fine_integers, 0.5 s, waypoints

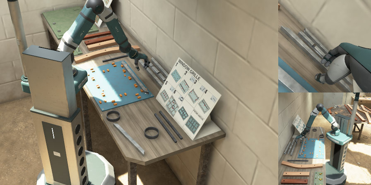R 469 -319 70, 5 -4 -100, 77 -64 7, 33, tips 15 22 125, 21 69 125, 4 70 125. Base. Camera -1492 -1048 1431, 75 29 -60, 36 -93 0
46920,-31897,6961,27908,13092,455,3264,1483,2225,12458,2059,6944,12523,416,7032,12518,0,0,0

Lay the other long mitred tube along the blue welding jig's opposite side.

51387,-36285,8054,27247,11821,1966,3140,1508,2341,12469,2062,6927,12531,410,7017,12560,21,0,-2
